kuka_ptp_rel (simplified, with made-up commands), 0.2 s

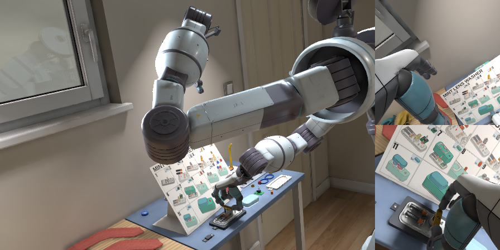R joints 57 13 -86 112 3 -100 86, 486 170 46, 6 -2 -100, 100 -1 6, 24, tips 24 28 133, 25 88 135, 9 55 78. L joints 86 61 -34 131 74 -109 55, 536 273 560, 0 0 -100, -100 0 0, 119, tips 22 14 152, 30 -130 154, 6 -130 154. Torso joints 533. Base. Camera -348 1169 740, 69 -69 -24, -72 -68 -14

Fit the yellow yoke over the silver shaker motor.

R: PTP_REL {A1 -0.03, A2 -0.06, A3 -0.01, A4 -0.11, A5 -0.03, A6 0.04, A7 -0.01}
R: GRIP(8.5)
L: PTP_REL {A1 -0.05, A2 0.05, A3 0.02, A4 -0.03, A5 0.00, A6 0.06, A7 -0.05}
